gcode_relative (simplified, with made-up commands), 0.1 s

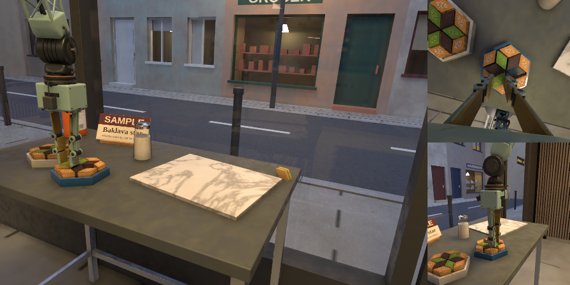R 602 210 76, 0 0 -100, 15 -99 0, 32. Base. Camera -41 -590 420, 88 39 -28, 42 -91 5

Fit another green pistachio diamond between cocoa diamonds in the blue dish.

G91 G1 X-0.2 Y-0.1 Z-2.0 A0.0 B0.0 C0.0 S32.2
